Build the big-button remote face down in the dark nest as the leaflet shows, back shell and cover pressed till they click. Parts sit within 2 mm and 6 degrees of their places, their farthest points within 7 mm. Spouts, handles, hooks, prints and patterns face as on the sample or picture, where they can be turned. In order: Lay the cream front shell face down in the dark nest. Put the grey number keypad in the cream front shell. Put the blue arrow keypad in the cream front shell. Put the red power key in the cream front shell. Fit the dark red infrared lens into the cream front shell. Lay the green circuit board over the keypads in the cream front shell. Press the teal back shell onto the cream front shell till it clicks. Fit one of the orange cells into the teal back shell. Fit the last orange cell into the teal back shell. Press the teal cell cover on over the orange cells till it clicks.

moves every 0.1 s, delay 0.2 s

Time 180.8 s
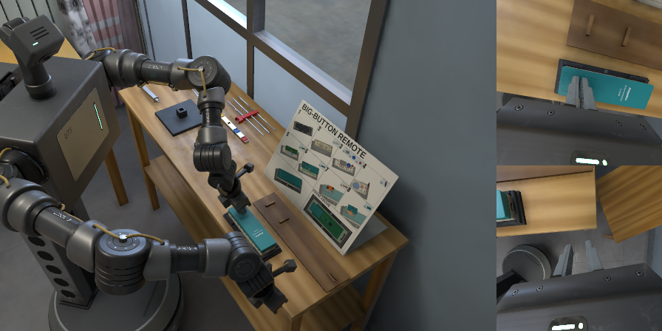C545 R516766389526594523566500425024e438683366 L495771468525595516554500416005e472673508

hold
hold
hold
L500501500
L500502500499500500511
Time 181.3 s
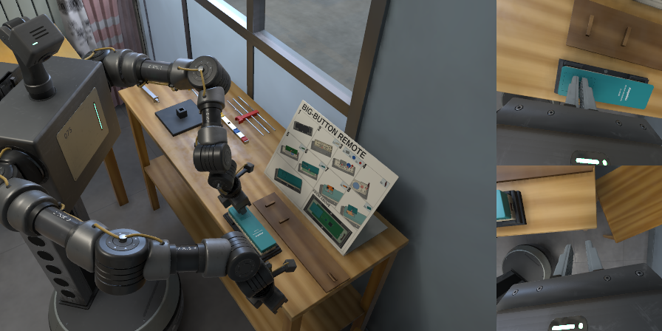C545 R516766389526594523566500425024e438683366 L495771468525595516554500416005e472673508

L500502500
hold
hold
hold
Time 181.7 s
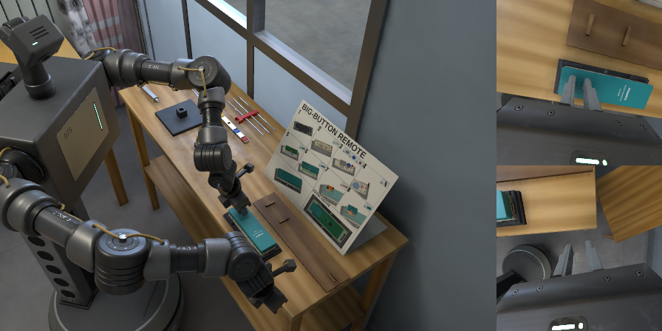C545 R516766389526594523566500425024e438683366 L495772468525596516554500416016e473674508

hold
L500496501
L500491504
L501485515
L503484527500500500540
L505487539500500500540
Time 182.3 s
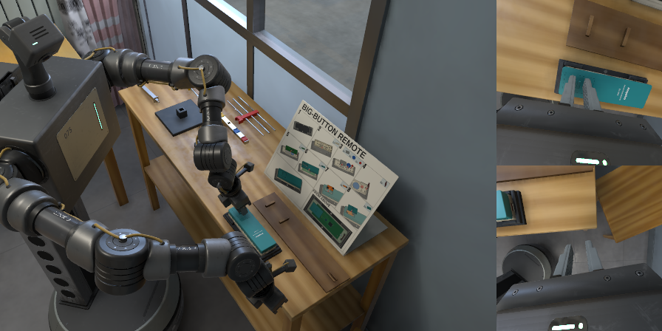C545 R516766389526594523566500425024e438683366 L495770469525596516554500416016e473672509

L505492546500500500540e508486541
L505495549500500500539
L505496546
L504497537
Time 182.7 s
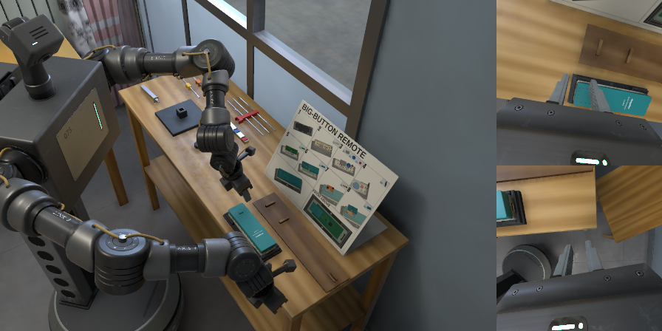C545 R516766389526594523566500425024e438683366 L497765482525596516554499416046e476667523

L502498525
L501500513
hold
L500500500
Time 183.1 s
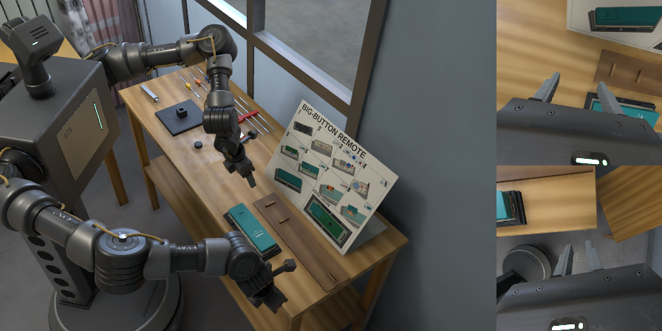C545 R516766389526594523566500425024e438683366 L498764497525596515554499416070e477665537

hold
hold
hold
hold
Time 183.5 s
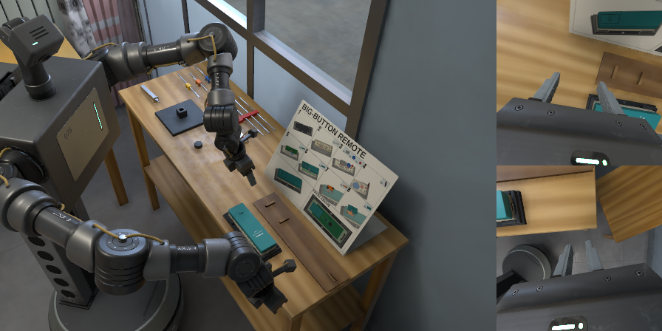C545 R516766388526594523566500425024e438683366 L499764498525596516554499416070e477665538

hold
hold
hold
hold
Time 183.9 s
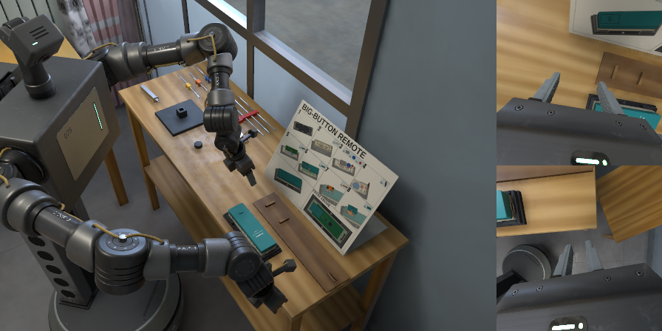C545 R516766389526594523566500425024e438683366 L499764498525596516554500416070e477664538

hold
hold
hold
hold
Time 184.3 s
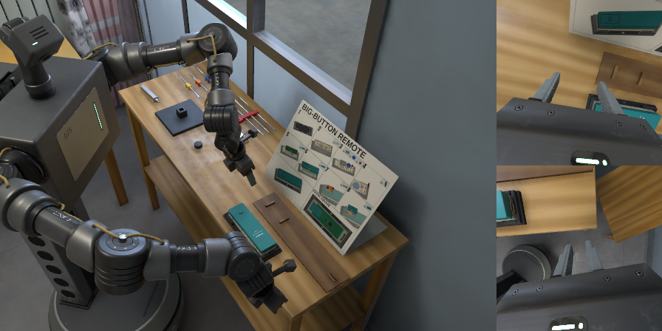C545 R516766389526594523566500425024e438683366 L499764498525596516554500416070e477664538

done
